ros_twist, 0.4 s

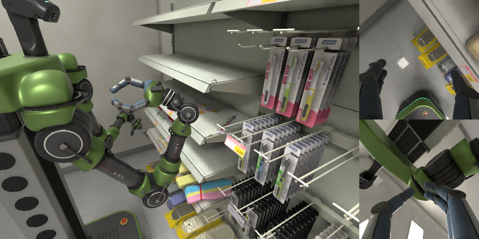R 227 -179 1248, -99 8 7, -10 -60 -79, 19, tips 0 -18 144, 12 18 146, -12 18 146. L 422 572 634, 16 17 -97, 72 -70 0, 126, tips 0 75 145, 12 -74 147, -12 -74 147. Camera 180 -714 1418, 39 80 -45, 90 -44 -1

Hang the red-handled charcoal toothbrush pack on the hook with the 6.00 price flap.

right_twist: {linear: {x: 0.048, y: 0.018, z: -0.051}, angular: {x: 0.29, y: 0.92, z: 0.40}}
right_gripper: {position: 0.026}
right_thumb: {thumb_x: 0.000, thumb_y: 0.000, thumb_z: 0.000}
right_index: {index_x: 0.000, index_y: 0.000, index_z: 0.000}
right_middle: {middle_x: 0.000, middle_y: 0.000, middle_z: 0.000}
left_twist: {linear: {x: 0.000, y: 0.000, z: 0.000}, angular: {x: 0.00, y: 0.00, z: 0.00}}
left_gripper: {position: 0.126}
left_thumb: {thumb_x: 0.000, thumb_y: 0.000, thumb_z: 0.000}
left_index: {index_x: 0.000, index_y: 0.000, index_z: 0.000}
left_middle: {middle_x: 0.000, middle_y: 0.000, middle_z: 0.000}
